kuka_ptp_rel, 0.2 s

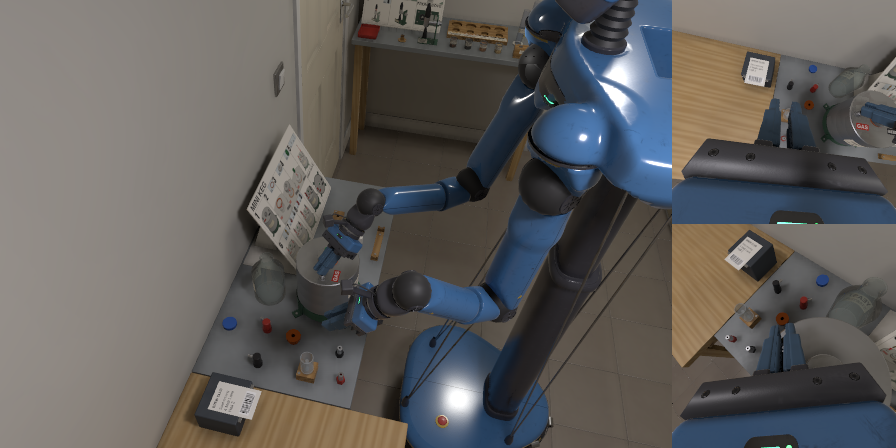R joints -36 12 92 12 -60 164, 532 156 232, 46 54 -71, 76 -65 0, 8. L joints 39 -3 136 26 -94 153, 452 389 362, 71 1 -71, 2 -100 0, 15. Torso joints 831. Base. Camera 316 1017 1355, 14 -67 -73, -97 -23 2

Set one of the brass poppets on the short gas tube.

R: PTP_REL {A1 -0.03, A2 -0.28, A3 -0.38, A4 0.06, A5 0.66, A6 -0.12}
R: GRIP(0.3)
